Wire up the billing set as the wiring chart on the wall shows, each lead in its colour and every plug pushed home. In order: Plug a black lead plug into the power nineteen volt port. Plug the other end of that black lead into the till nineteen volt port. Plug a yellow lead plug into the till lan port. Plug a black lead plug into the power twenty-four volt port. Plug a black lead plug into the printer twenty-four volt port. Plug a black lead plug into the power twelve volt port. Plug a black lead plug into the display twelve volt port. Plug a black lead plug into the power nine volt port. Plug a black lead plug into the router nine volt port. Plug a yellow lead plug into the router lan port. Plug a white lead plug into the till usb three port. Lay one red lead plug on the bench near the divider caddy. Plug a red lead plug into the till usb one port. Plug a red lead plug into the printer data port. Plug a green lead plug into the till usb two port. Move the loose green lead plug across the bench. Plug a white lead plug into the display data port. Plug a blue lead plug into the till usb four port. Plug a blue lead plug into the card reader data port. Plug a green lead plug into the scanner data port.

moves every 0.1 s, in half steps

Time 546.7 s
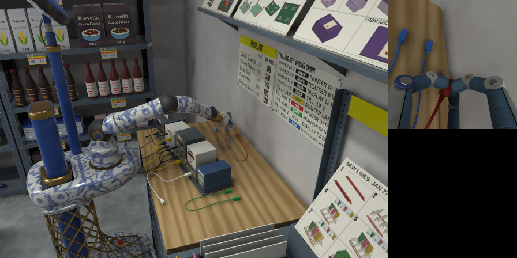C527 R552704666552554567585458468006t500486633i505503630m491508632e470635573

R484422472514514489500
R484418472513514486500t500504497i499500499
R485420475513514486500m504495496
R487434481511512490500i498499498
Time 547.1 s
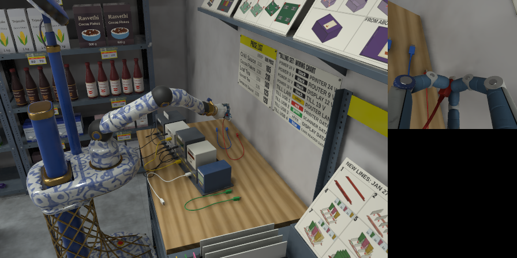C527 R549687660564541565576454454006t500486633i505503630m491508632e464622565

R493452483508510493500
R497474492t500504498i499500500m503495497
Rt500503498i500500501m502496498
hold
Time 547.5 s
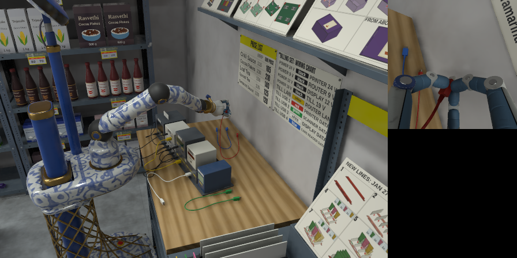C527 R548682659567538564574454450006t500486633i505503629m491508632e461618564

R500500500501500498500
hold
hold
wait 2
R499500502
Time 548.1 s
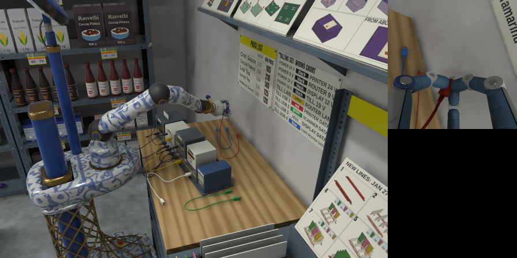C527 R548682659567537564573453450006t500486633i505503630m491508632e462618563

hold
hold
Ri499500499
hold
hold
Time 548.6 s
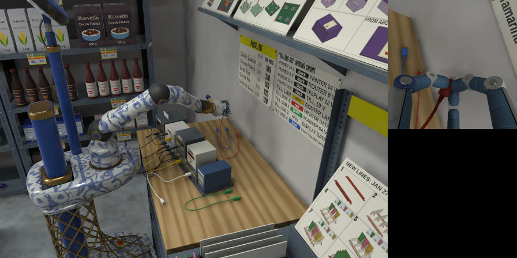C527 R548682659567537564573453450006t500486633i505503630m491508632e462618564

hold
R498488499498500504500
R496474498495500506500
R496458498491500509500
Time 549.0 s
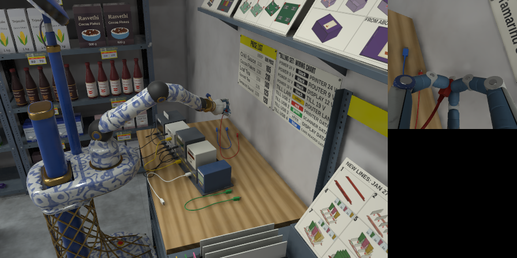C527 R548679659566540563574454451006t500486633i505503629m491508632e460615565

R497448496490500511500
R497436496488500512500i499499499m503496497
R495426496487500514500t500504498
R493414497487502514500m504495497
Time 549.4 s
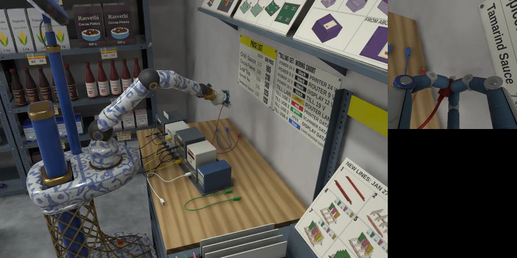C527 R547667658562551560578457455006t500486633i505503629m491508632e449604573

R491404496488504512500
R491400496492504507500i499499499
R492400494496504505500
R493402492498506504500m503496497
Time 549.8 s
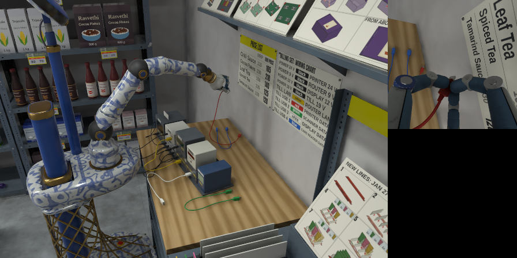C527 R545645657560558555580460456005t500486633i505503628m491508633e439596581

R492402494t500503498i501500501
R491404496498504499500
R494408495498506499500i501501501
R493426497m502496497
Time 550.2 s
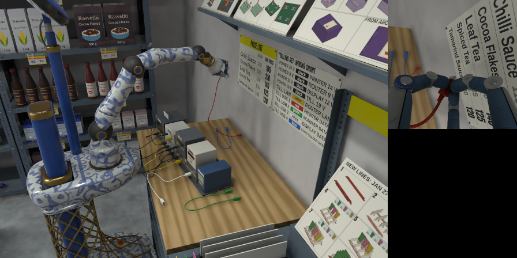C527 R544624655562559552578460453006t500486633i506503629m491508633e434594583

R495446497500502500500
R499470497
R500490500t500502499i501501502m501497499
hold
